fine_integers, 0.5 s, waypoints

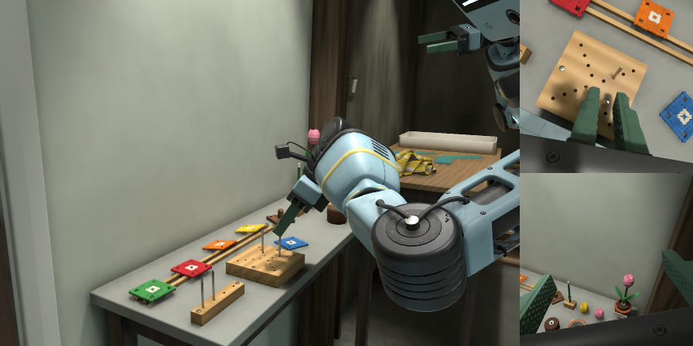R 387 -320 480, 94 29 -17, 33 -90 30, 110. L 557 252 88, 52 11 -84, 20 -98 -1, 16. Camera 234 955 362, 46 -86 -21, -88 -47 1
38747,-31979,48018,22902,7174,20126,11000,55694,25205,8803,-29447,-2885,-8537,1565

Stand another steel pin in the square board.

38740,-31987,48017,22902,7174,20126,11000,56637,33195,12912,-29448,-2892,-8490,1565
